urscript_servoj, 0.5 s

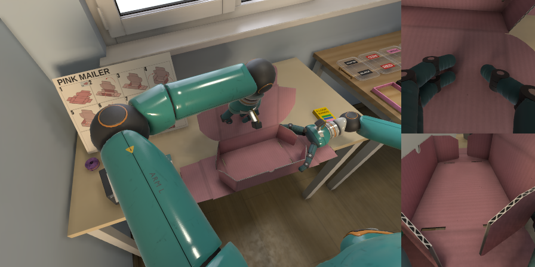R joints 60 51 -46 78 142 -60 -9, 503 -65 34, -10 97 -24, 99 10 2, 126, tips 0 -92 135, 12 85 139, -12 81 142. L joints 114 56 -78 106 76 -83 -6, 566 105 163, 34 4 -94, -14 99 -1, 30, tips 0 24 146, 12 -23 147, -12 -23 147. Torso joints 382. Base. Camera 140 255 657, 62 -4 -78, -16 -98 -8
servoj([1.0499, 0.8885, -0.8081, 1.3636, 2.4704, -1.0435, -0.1545]) # right
rq_move(0) # right
set_thumb([0.000, -0.092, 0.135]) # right
set_index([0.012, 0.085, 0.139]) # right
set_middle([-0.012, 0.081, 0.142]) # right
servoj([1.9907, 0.9840, -1.3636, 1.8447, 1.3253, -1.4505, -0.0992]) # left
rq_move(194) # left
set_thumb([0.000, 0.024, 0.146]) # left
set_index([0.012, -0.023, 0.147]) # left
set_middle([-0.012, -0.023, 0.147]) # left
set_torso([0.382])
set_base([0.000, 0.000, 0.0000])

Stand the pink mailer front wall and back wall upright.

servoj([1.0455, 0.8822, -0.8109, 1.3539, 2.4672, -1.0508, -0.1663]) # right
set_thumb([0.000, -0.080, 0.141]) # right
set_index([0.012, 0.068, 0.146]) # right
set_middle([-0.012, 0.065, 0.148]) # right
servoj([1.9036, 1.0882, -1.2767, 1.8632, 1.5864, -1.4483, 0.0069]) # left
rq_move(160) # left
set_thumb([0.000, 0.032, 0.146]) # left
set_index([0.012, -0.031, 0.147]) # left
set_middle([-0.012, -0.034, 0.147]) # left
set_base([0.000, 0.000, 0.0001])
